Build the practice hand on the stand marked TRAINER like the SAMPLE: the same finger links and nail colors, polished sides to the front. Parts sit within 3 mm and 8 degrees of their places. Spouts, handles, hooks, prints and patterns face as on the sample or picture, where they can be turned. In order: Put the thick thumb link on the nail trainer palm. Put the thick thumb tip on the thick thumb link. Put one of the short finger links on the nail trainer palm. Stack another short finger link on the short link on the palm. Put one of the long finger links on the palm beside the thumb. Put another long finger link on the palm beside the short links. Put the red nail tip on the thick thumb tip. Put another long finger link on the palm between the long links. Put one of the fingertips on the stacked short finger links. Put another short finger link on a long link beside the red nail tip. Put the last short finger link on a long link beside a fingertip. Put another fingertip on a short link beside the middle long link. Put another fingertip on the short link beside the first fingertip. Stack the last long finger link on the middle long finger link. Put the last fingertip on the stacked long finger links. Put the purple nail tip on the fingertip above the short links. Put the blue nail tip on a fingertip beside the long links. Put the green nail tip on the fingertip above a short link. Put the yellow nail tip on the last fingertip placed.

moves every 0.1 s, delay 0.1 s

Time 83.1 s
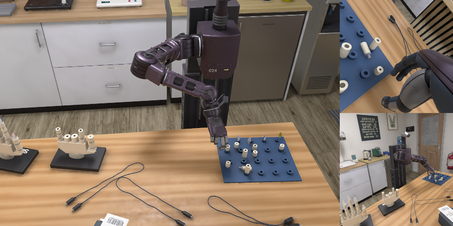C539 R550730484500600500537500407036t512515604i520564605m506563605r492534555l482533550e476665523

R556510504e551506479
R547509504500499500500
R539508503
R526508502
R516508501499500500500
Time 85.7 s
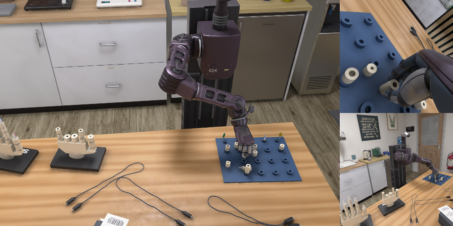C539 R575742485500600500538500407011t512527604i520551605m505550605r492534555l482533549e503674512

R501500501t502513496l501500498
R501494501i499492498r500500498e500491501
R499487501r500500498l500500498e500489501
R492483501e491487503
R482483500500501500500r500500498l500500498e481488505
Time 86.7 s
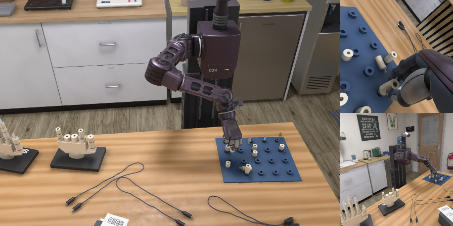C539 R559733485500600501536501407009t512528604i520551605m505549605r492534549l482534544e487667517

R442480499502502501500e451489533
R442480498501502501500e452493536
R441480498501502501500
R442480498501503501500i498492497r500501499
R442481498502503501500
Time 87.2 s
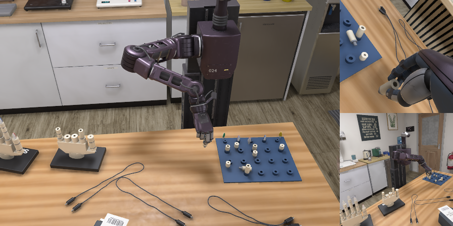C539 R531723484499600503533503406009t512528604i520551605m505550605r492535548l482535543e464663532

R442481497502503501500
R441481496502503501500
R441481496501503501500e477506534
R441481496501503501500
R441481495502503501500
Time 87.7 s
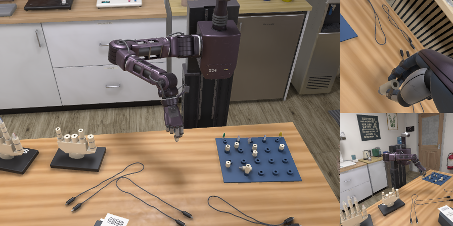C539 R504715482499600505528506404009t512528604i520551605m505549605r492536547l482535543e449666549

R441481495502503501500
R441481494502504501500
R442482494502504501500
R441483493502505501500
R441484493502505501500
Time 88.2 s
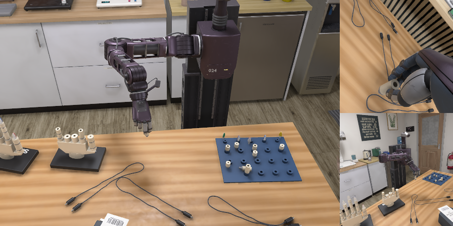C539 R476706479499600508523508403009t512528604i520551605m505549605r492536547l482535543e444669559

R441485495501507501500e499498504
R440487497500508501500e500495501
R440488500499508501500
R439490503498509501500
R439492507498509501500
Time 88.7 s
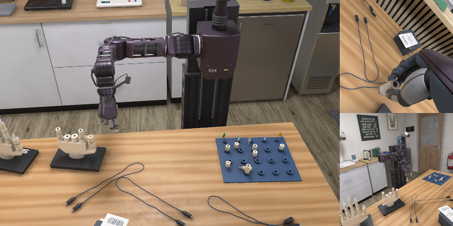C539 R447700477500600510512510401009t512528604i520551605m505549605r492536547l482535543e444669561

R439495509497510501500
R440497512497510501500
R440500513496510501500
R444505514496510501500
R449510514496509502500
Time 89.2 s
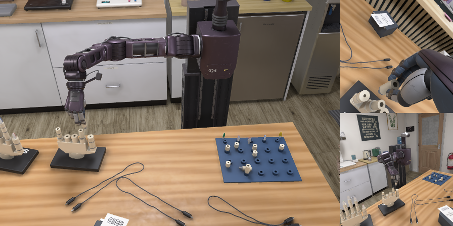C539 R418698481501600505497505400009t512528604i520551605m505549605r492536547l482535543e443669561

R460517511497507502500
R473520508497505502500
R486520504498503501500
R495517503
R500510502
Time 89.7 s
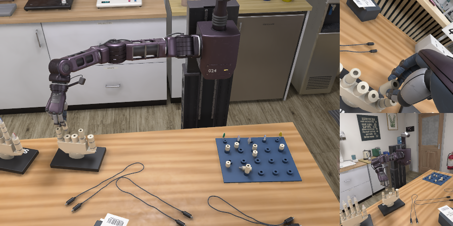C539 R401705486500600500487500401009t512528604i520551605m505549605r492536547l482535543e443672560

R502504501
hold
hold
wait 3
R503499501
hold
